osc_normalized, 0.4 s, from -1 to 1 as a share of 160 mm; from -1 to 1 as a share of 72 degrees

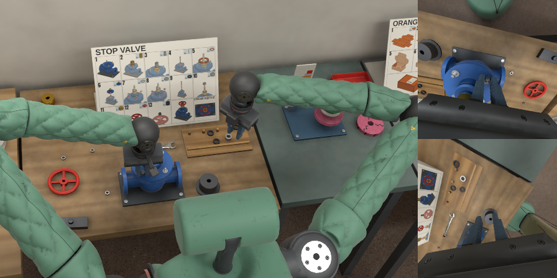R 578 -239 991, 0 0 -100, -83 -56 0, 23. L 542 60 927, 7 -1 -100, 11 99 0, 14. Base. Camera -459 309 2437, 56 -25 -79, -29 -95 10

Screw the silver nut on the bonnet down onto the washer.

[0.002, 0.002, -0.001, 0.000, 0.000, 0.000, 0.58, 0.004, 0.010, 0.004, 0.002, -0.004, -0.624, 0.86, 0.000, 0.000, 0.000]
